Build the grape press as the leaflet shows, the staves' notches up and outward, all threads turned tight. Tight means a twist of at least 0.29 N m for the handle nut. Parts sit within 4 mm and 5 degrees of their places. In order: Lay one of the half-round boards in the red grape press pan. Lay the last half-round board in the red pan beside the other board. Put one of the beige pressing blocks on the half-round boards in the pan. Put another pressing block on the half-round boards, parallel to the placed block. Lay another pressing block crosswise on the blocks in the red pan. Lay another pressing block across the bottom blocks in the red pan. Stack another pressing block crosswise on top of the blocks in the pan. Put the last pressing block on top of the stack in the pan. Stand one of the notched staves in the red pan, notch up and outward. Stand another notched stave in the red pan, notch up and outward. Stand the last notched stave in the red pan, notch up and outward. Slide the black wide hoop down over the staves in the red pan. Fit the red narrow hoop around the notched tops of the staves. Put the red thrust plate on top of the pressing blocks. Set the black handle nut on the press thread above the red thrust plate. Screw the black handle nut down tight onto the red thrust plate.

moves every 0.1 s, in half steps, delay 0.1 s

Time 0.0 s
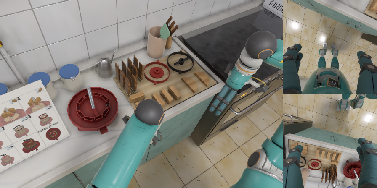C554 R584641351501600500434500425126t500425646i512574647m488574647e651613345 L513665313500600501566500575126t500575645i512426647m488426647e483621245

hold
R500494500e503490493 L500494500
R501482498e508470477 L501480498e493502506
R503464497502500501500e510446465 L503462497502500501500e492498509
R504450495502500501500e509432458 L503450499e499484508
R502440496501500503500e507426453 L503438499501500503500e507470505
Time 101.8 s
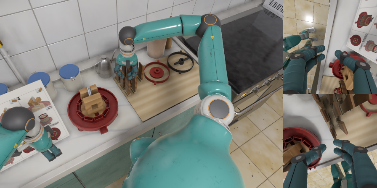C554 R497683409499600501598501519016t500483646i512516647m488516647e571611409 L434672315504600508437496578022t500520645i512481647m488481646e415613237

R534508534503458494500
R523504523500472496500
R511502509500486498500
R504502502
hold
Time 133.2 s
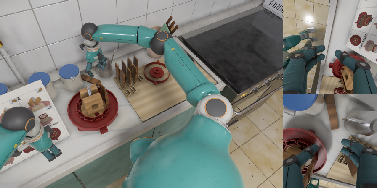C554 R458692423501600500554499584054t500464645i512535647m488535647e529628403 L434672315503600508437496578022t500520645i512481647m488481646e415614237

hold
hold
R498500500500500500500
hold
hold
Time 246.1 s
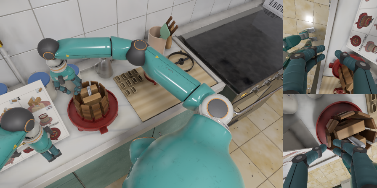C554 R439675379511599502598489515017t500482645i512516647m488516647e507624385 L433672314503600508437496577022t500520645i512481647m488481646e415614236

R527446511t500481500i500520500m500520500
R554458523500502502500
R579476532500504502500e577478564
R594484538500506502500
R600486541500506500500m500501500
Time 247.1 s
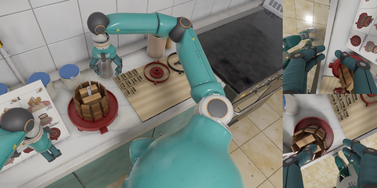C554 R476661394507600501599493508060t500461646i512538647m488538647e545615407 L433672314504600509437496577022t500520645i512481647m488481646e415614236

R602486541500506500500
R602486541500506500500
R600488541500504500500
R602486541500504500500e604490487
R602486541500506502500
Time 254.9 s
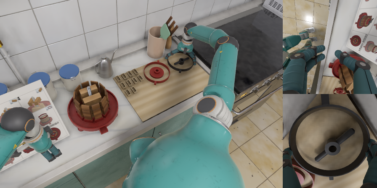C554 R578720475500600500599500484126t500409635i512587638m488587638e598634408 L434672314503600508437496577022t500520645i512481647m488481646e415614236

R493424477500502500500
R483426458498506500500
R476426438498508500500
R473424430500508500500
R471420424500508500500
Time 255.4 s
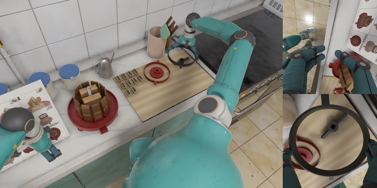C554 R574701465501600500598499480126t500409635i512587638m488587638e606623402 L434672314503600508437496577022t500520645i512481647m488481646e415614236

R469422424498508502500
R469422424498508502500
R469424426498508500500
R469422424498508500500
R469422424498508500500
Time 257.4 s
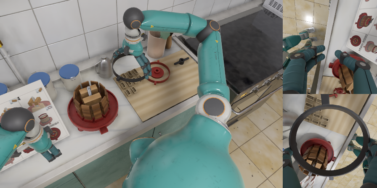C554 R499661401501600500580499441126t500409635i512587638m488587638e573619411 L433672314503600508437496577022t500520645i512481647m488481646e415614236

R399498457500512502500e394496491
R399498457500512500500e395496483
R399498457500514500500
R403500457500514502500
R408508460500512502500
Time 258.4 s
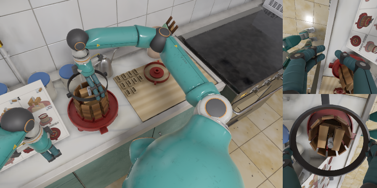C554 R456672383501600500567499426126t500409635i512587638m488587638e528623402 L433672314503600508437496577022t500520645i512481647m488481646e415614236

R502540500
R500522500
hold
hold
R502510496499502504500 L500500512500504500500
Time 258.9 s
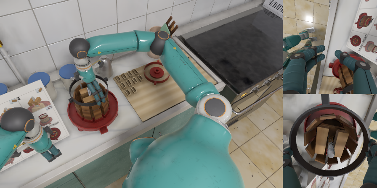C554 R456679383500600500567500426126t500409635i512587638m488587638e528627403 L433672314503600508437496577022t500520645i512481647m488481646e415614236

R505522495499502508500 L502502531500508500500
R504526497497502506500 L503506557502514498500
R502524500 L504510581502518498500
R500522500 L506514598502522498500
R500522500 L505518603504526499500
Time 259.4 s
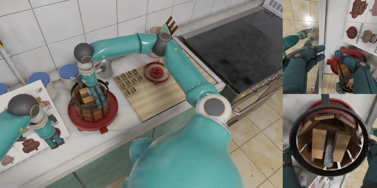C554 R457685382497600499566501425126t500409635i512587638m488587638e530630405 L434673325505599509445496583022t500520645i512481647m488481646e414616247

R500520500 L506518608504526497500
R500518500 L507516606504526497500
R500510500 L505514603506524499500
L504514593506522499500
R500498498 L505510571504518499500
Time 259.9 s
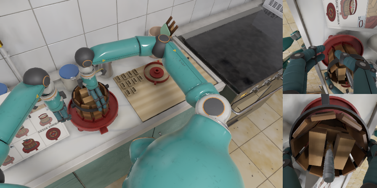C554 R457690382497600499566501425126t500409635i512587638m488587638e530633405 L436678354510599510466494594022t500520645i512481647m488481646e419622274

L502506547504512501500
L499502522
hold
hold
Rt500528512i500484507
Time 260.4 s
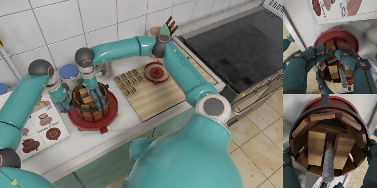C554 R457690382497600499567501425126t500409635i512587638m488587638e530633405 L436679365512599511475492596022t500520645i512481647m488481646e424625284

L502502500
L502512502500502502500
L504522502
L504524502
L504522502
hold
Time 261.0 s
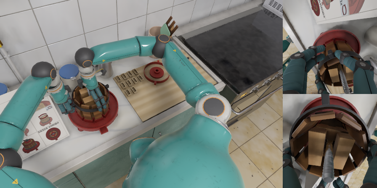C554 R457690382497600499566501425126t500409635i512588638m488587638e530633405 L437683366511599511476492597022t500520645i512481647m488481646e424626285

L500504500
hold
hold
Lt500491500m500509500
Lt500483497m500514497
Lt500484496m500515496
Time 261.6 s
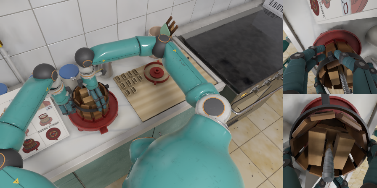C554 R457690382497600499566501425126t500409635i512588638m488587638e530633405 L437685366511599511475492597016t500516645i512481647m488485647e424627285

Lt500485495m500512496
Lt500480492m500516492
Lm500517492
Lt500482492
Rt500527511i500482508m500477510 Lt500484492m500519491
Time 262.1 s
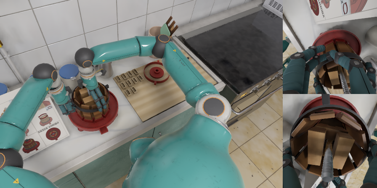C554 R457690382497600499567501426126t500410636i512588637m488588637e530633405 L437685366511599511475492597006t500508645i512481647m488488646e424627285

hold
hold
R500500502t500513507i500491505m500488506
Rt500499500i500500501m500500501
Rt500499499i500501499m500501499
R500498502t500497498i500503498m500503498
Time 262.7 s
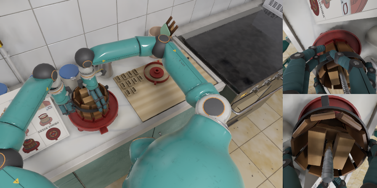C554 R457690382497600499567501426126t500410636i512588638m488588638e530633405 L437685366511599511476492597006t500508645i512481647m488488646e424627285

Rt500492493i500509494m500509494
hold
hold
hold
hold
hold
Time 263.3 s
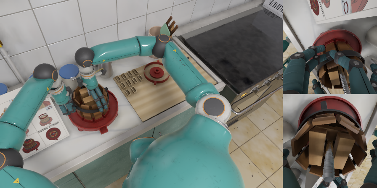C554 R457690382497600499566501425126t500402629i512597632m488597632e530633405 L437685366511599511475492597006t500508645i512481647m488487646e424627285

R500486500 L498512500
R500470500 L498526500
R500456500 L498536500
R500450498 L498538498
R500442498 L500538500e502512502
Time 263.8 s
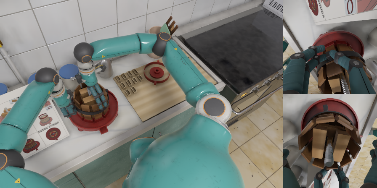C554 R457683382496600499566501425126t500402629i512597632m488597632e530630405 L437691366511599511475492597006t500508645i512481647m488487646e424630285

R500438500 L500536500
R500448500 L498536500
R500466500500500500500 L498540498
R500482500 L498528500
L500520500
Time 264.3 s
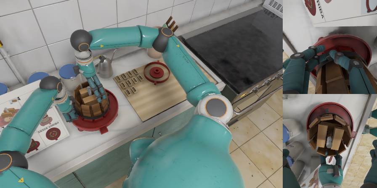C554 R457671382496600499566501425126t500402629i512597632m488597632e530624403 L437701366511599511475492597006t500507645i512481647m488487646e424635286

L500518500
L500514500
L500508502
hold
L502500500
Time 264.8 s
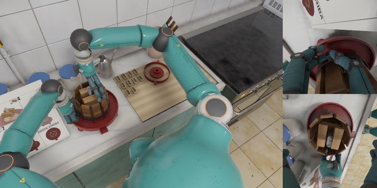C554 R457670382496600499566501425126t500402629i512597632m488597632e530623403 L437705366511599511475492597006t500507645i512481647m488487646e424637286

hold
Lt500489494m500515493
Lt500496498m500505498
Lt500501500i500499500m500499500
Lt500502500i500497500m500498500
Lt500503500i500496500m500497500
Lt500504500i500495500m500497500
Lt500511500i500497500m500496500
Lt500509500i500501500m500498500
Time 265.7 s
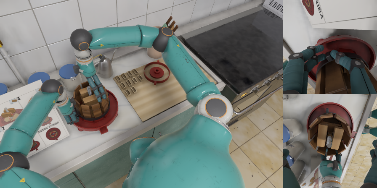C554 R457670382496600499566501425126t500402629i512597632m488597632e530623403 L437705366511599511475492597014t500511645i512477647m488483646e424637286

Li500504500
Li500505500
hold
Lt500501501
hold
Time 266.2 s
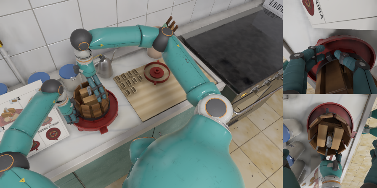C554 R457670382496600499566501425126t500402629i512597632m488597632e530623403 L437705366511599511475492597022t500519645i512480647m488481646e424637286

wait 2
L495498505504498497500
L493496509507494495500t500501500
L493496507506488497500
L493498505506484501500m500501500
L494498503506482503500t500499500
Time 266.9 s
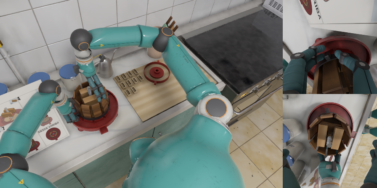C554 R457670382496600499566501425126t500402629i512597632m488597632e530623403 L436704368513598515471489595022t500520646i512481647m488480647e423638285

L494498501505484505500
L494498503505484505500m500502500
L494500503503484504500m500503500
L492500501503484504500m500503499
L494500501503482504500
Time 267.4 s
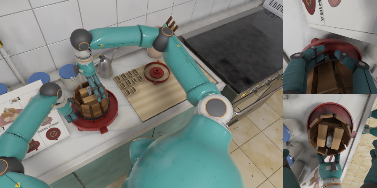C554 R457670382496600499566502425126t500402629i512597632m488597632e530623403 L434704368506598521457484589022t500519646i512481647m488480647e422636283

L494500501503482504500m500503499
L496498503503484504500
L496498503505484505500
L496498503505484505500
L496498501503484504500
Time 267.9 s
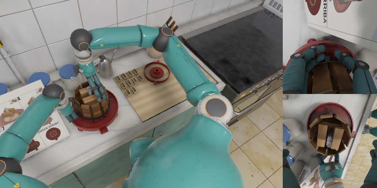C554 R457670382496600499566501425126t500402629i512597632m488597632e530623403 L432704369499597525444478580021t500519646i512481647m488482647e421635282

L496500501504484502500
L496500501504484502500
L496500501503486504500
hold
L498500502502498500500
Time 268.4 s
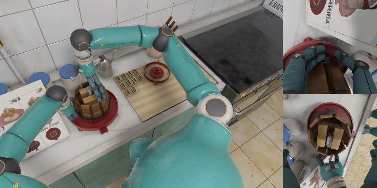C554 R457670382496600499566502425126t500402629i512597632m488597632e530623403 L431704370491596528434473570021t500519646i512481647m488482647e421633281

Lm500501500
hold
hold
R509502507500498500500 L503486492
R520508517500496500500t500504503i500497502m500497502 L506472487m500501499
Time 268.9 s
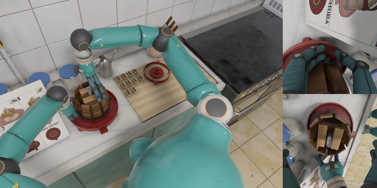C554 R457670382496600499566502425126t500402629i512597632m488597632e530623403 L431703370491595529433473569021t500519646i512481647m488482647e421633281

R538518533502492500500t500503503 L507462489m500499500
R555528545502486500500t500504503i500496502m500496502 L507458491498500500500
R567536557500484498500t500501501i500499500m500499500 L504462488
R571538561500484498500t500505503i500497502m500497502 L502472482498500500500
R573540562502484500500t500499500i500501500m500501500 L501476464496500498500
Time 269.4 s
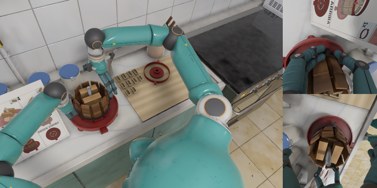C554 R468675392497600499573502432126t500406632i512593634m488593634e542626409 L432694367491595528433473570021t500519646i512481647m488482647e420628278

R575540562502482500500 L501472442493502495500
R575540562500482498500t500498499i500501499m500501499 L502468420491504495500
R575540564500484498500 L501466409489504495500e483466431
R573538562502484498500e574500503 L500464405489504495500
R573540562502484498500 L502464404487504492500
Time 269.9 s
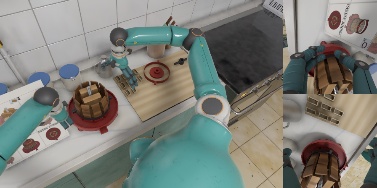C554 R488686409497600499583502444126t500405633i512594634m488593634e565630414 L433686349495597522434480572021t500519646i512481647m488482647e416622265

R573538564502482498500 L502462404487502492500
R575540564502482498500 L502464405489502493500
R575540564502484500500 L501464409489504495500
R573540562500484500500 L502468420489504495500
R573540564500484498500 L502476440493502495500
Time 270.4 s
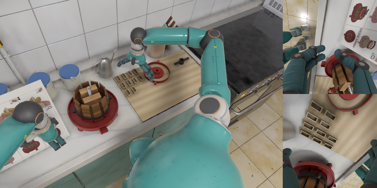C554 R509697426498600500591501458126t500406633i512594634m488594634e583630412 L433677323501599513435491576021t500519646i512481647m488482647e414615244

R575540564502482498500 L501486460495502495500
R573538564502482498500 L501494480
R573538562502484498500 L499498494498500500500
R569538559502484500500
R564534554500486500500 L500500502
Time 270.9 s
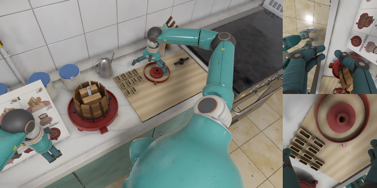C554 R529708443500600500596500473126t500406633i512594634m488594634e594631410 L434673314504600509436496577021t500519646i512481647m488482647e415614236

R549526541500488498500
R531516526502492498500
R515508512
R503502504
R500500500500500500500
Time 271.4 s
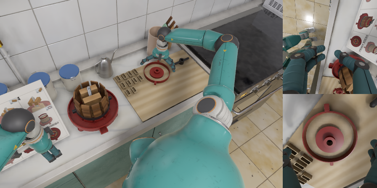C554 R540714452500600500598500482126t500406633i512594634m488594634e597632409 L434673314503600508436496577021t500519646i512481647m488482647e415614236

hold
R500502500
R498516500500498500500
R498530500500496500500
R500536500500496500500e489508505
R500534500
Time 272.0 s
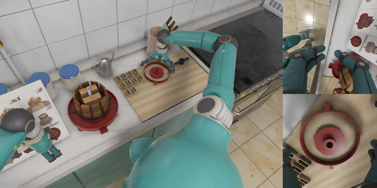C554 R540718452500600500599500484126t500406633i512594634m488594634e596634409 L434673314503600508436496577021t500519646i512481647m488482647e415614236

R498528500500498500500
R500526500
hold
R500504500
hold
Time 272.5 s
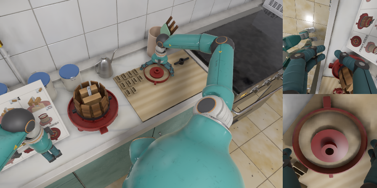C554 R540724452500600500599500485126t500406633i512594634m488594634e594636410 L434673314503600508436496577021t500519646i512481647m488482647e415613236

hold
Rt500509507i500492506m500491506
Rt500513509i500488508m500488508
Rt500513509m500489508
Rt500504502i500487508m500488507
Rt500505502i500496502m500497501
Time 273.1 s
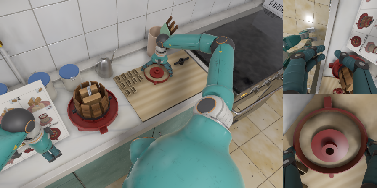C554 R540724452500600500599500485126t500414639i512586640m488586640e594636410 L434673314503600508436496577021t500519646i512481647m488482647e415613236

Rt500516507i500489505m500490504
Rt500528511i500483506m500484506
Rt500530510i500479507m500481507
R500492500t500530511i500478508m500480508
R502472500t500529510
R498454498
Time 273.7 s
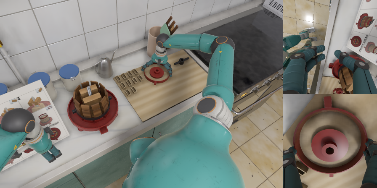C554 R540724452500600500599500485126t500416640i512584640m488584640e594636410 L434673314503600508436496577021t500519646i512481647m488482647e415614236

R493450493500502500500
R480450483500506500500
R462448469500512500500
R445444455500518500500
R434438445500522500500
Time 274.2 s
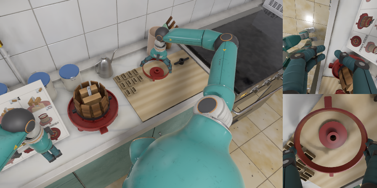C554 R536711448500600500598500481126t500416640i512584640m488584640e595631409 L434673314503600508436496577021t500519646i512481647m488482647e415613236

R431432441498522500500
R431432441498522500500
R429434441500522500500
R431434441500522500500
R431432441498524502500
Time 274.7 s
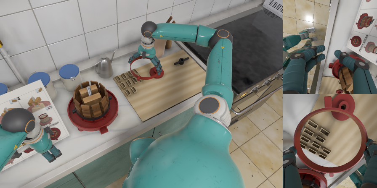C554 R519695435500600500593500463126t500416640i512584640m488584640e588628411 L434673314503600508436496577021t500519646i512481647m488482647e415613236

R431432441498524502500e447484507
R431432441498522500500e437480506
R431434441498522500500
R429436441500522500500
R429436439500522500500
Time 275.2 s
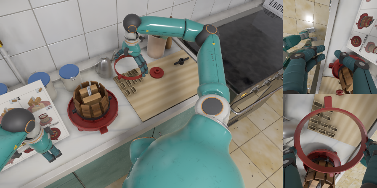C554 R498676417500600500581500442126t500416640i512584640m488584640e573624413 L434673314503600508436496577021t500519646i512481647m488482647e415614236

R427440436500524500500
R423450436498526500500
R418462431498526500500
R416476429500526500500
R416488431500526500500
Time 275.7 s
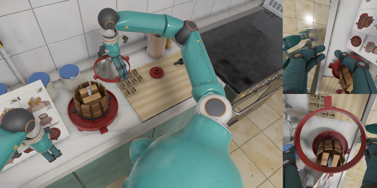C554 R480662402500600500568500426126t500416640i512584640m488584640e550620410 L434673314503600508436496577021t500519646i512481647m488482647e415613236

R420500431500526500500
R431518441500522502500
R445542455500518502500
R467558476500512502500
R487564490
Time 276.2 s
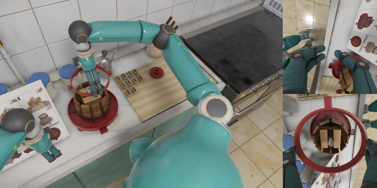C554 R458665384500600501548501412126t500416640i512584640m488584640e529620402 L434673314503600508436496577021t500519646i512481647m488482647e415613236

R498556498t500527509i500477508m500479508
R502544500
R500528500
R500512500
hold
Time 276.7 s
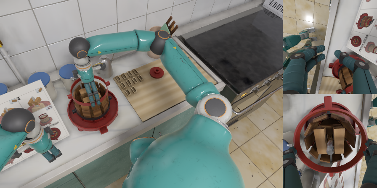C554 R456678383500600501546501411126t500416640i512584640m488584640e528627403 L434673314503600508436496577021t500519646i512481647m488482647e415614236

hold
R502508500
R500518500500498502500
R500522502
R500520502
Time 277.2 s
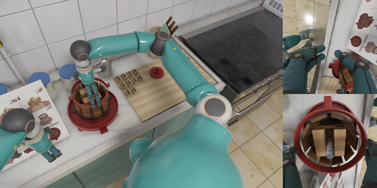C554 R456681382499600501547501412126t500416640i512584640m488584640e528628403 L434673314503600508436496577021t500519646i512481647m488482647e415614236

R500522500e500502500
R500522498
R500520500
R500520500
R500512500
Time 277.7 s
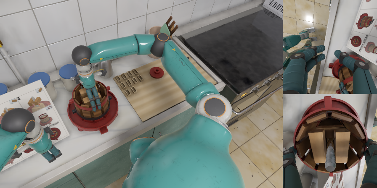C554 R456687383499600501547501412126t500416640i512584640m488584640e529630404 L434673314503600508436496577021t500519646i512481647m488482647e415613236

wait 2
R502502500t500514506i500489505m500490505
Rt500499500i500500501m500500501
R500500500t500499499i500502499m500502499
Rt500498498i500502498m500502498
Rt500498498i500503497m500503497
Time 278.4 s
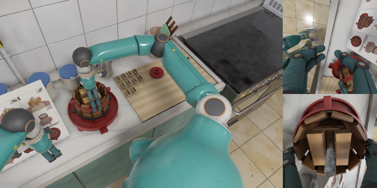C554 R456689383499600501547501412126t500413638i512586640m488586640e529631404 L434673314503600508436496577021t500519646i512481647m488482647e415613236

Rt500493495i500507495m500507495
Rm500505496
Rt500496497i500503498
Rt500499499
hold
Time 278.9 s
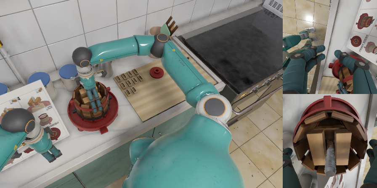C554 R456689383499600501547501412126t500407633i512592635m488591635e529631404 L434673314503600508436496577021t500519646i512481647m488482647e415613236

R500492500
R500480500
R500466500
R500458500
R500458500
R500466500
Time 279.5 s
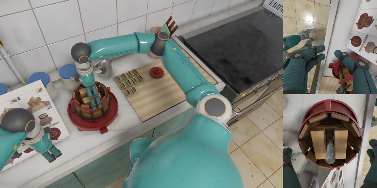C554 R456682383499600501547501412126t500407633i512592635m488592635e528628403 L434673314503600508436496577021t500519646i512481647m488482647e415613236

R500480500
hold
hold
R500500500
hold
R502490500t500509506i500491506m500492506
